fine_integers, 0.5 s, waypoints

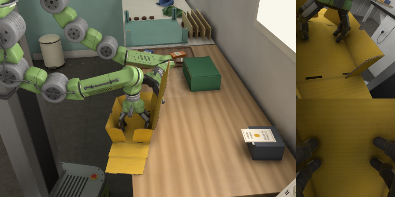R 501 -98 878, 0 0 -100, -100 -9 0, 81, tips 18 -48 147, 18 49 147, -18 48 147, -18 -49 146. L 494 52 947, -35 -91 -23, -90 26 36, 126, tips 19 100 127, 18 -110 122, -18 -103 129, -18 103 128. Base. Camera 790 -1115 1711, -18 82 -55, 98 19 -3
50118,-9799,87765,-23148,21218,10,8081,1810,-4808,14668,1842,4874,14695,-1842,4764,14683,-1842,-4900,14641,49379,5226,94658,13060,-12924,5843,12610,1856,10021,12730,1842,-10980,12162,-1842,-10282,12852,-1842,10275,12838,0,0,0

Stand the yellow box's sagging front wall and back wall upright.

49964,-9799,86542,-23114,21248,14,6533,1813,-4779,14660,1842,4280,14784,-1842,4292,14671,-1842,-5573,14717,47634,4640,91571,13111,-16664,7007,12610,1856,10077,12678,1842,-11407,11181,-1842,-10273,12862,-1842,10220,12783,4,-6,2
